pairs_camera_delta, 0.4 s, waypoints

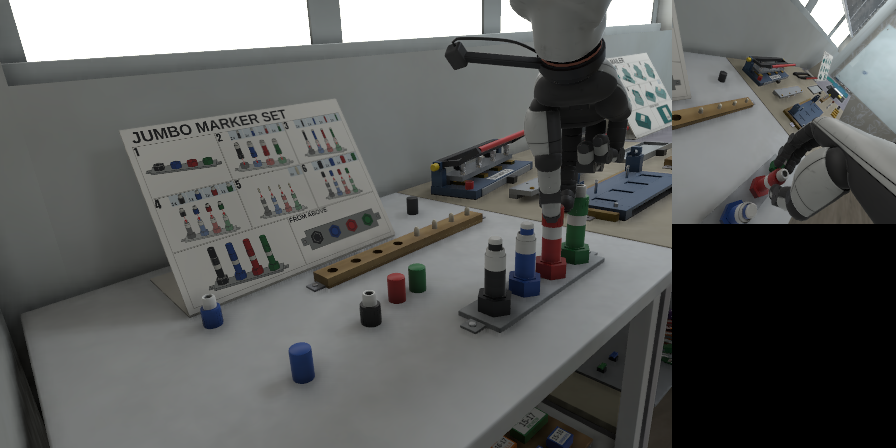R 299 -30 625, 11 95 30, 52 -31 79, 28, tips 21 42 176, 34 91 178, 9 91 178, -14 57 94, -30 56 84. Base. Camera 1167, -10 -94 -32

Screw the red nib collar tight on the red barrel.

position x=+1 y=+0 z=-2 rotation rx=-2.9 ry=-34.1 rz=-10.4 grip=+1 thumb thumb_x=+0 thumb_y=+0 thumb_z=+0 middle middle_x=+0 middle_y=+1 middle_z=+0 ring ring_x=+0 ring_y=+0 ring_z=-1 little little_x=+0 little_y=+0 little_z=+0 | base forward=+0 left=+0 turn_left=+0.0
